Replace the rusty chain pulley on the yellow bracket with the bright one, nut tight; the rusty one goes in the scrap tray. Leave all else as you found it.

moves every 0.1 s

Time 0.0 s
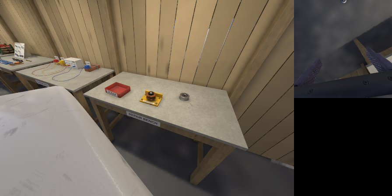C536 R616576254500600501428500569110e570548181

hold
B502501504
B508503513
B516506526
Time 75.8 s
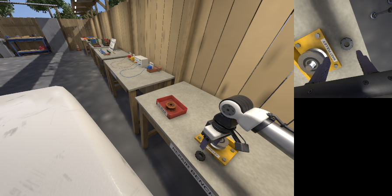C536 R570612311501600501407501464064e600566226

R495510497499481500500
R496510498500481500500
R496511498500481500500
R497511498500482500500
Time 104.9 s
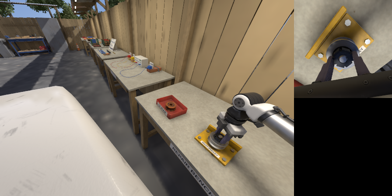C536 R593616324500600500482500402044e601566234

R500500500500556499500
R500500500500556499500e497487499
R500500500500556499500e496483499
R500500499500555499500
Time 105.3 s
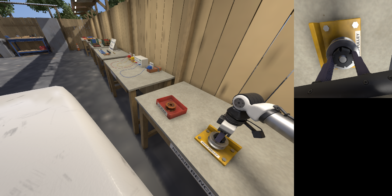C536 R593616324499600501415500447044e600560233

R500500499500555499500e495484500
R500500499499556499500
R499500499499556499500e498493501
R499500499499556499500
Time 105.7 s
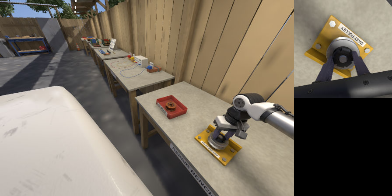C536 R593616324499600501403499526044e598556233

R499500499499556499500
R499500499499556499500e501503501
R499500499499556499500
R499500499499555499500
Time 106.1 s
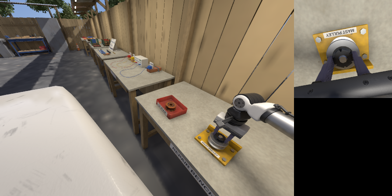C536 R593616324500600501453499588044e598555232

R499500499499555500500e501502502
R499500499499556500500
R499500500499556500500
R499500500499555500500e500500502
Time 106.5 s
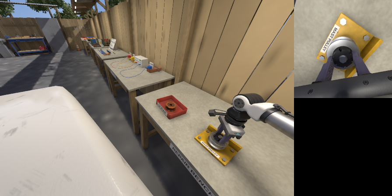C536 R593617324500600501533499595044e598554233

R499500500499553500500
R499500500499547500512
R499500500499529500500
hold
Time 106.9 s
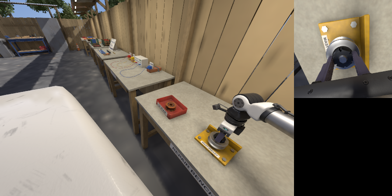C536 R593616324500600501583499556044e597553233

hold
hold
hold
R500500500500497500500
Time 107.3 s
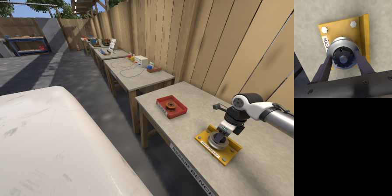C536 R593616324500600500583500556056e597553233

R500500500500480500500
R500500500500462500500
R500500500500451500500e504513500
R500500500500446500500
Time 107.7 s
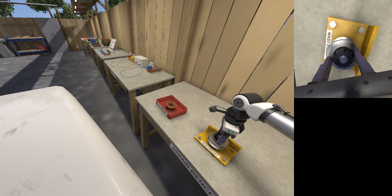C536 R593616324500600500549499587056e599557233

R500500500499444500500e504513501
R500500500499444500500
R500500500500445501500e503513501
R500500500500445501500
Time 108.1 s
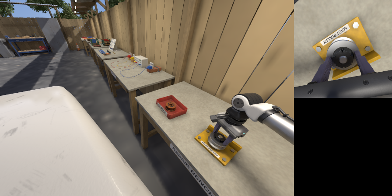C536 R593616323500600500469500595056e600563233

R501500500500444500500e502510501
R500500500500444500500
R500500500500444500500
R500501500499444500500e502510503
